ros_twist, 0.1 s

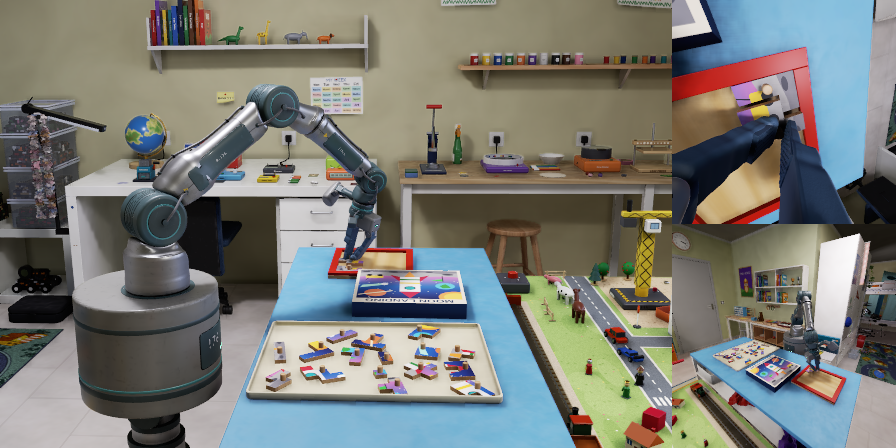R 423 480 846, -26 12 -96, -86 42 28, 10. Base. Camera 754 -1665 1475, -16 96 -24, 99 17 -1

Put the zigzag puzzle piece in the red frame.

twist: {linear: {x: -0.005, y: -0.003, z: -0.023}, angular: {x: 0.00, y: 0.00, z: 0.04}}
gripper: {position: 0.009}
cmd_vel: {linear: {x: 0.000, y: 0.000}, angular: {z: 0.00}}
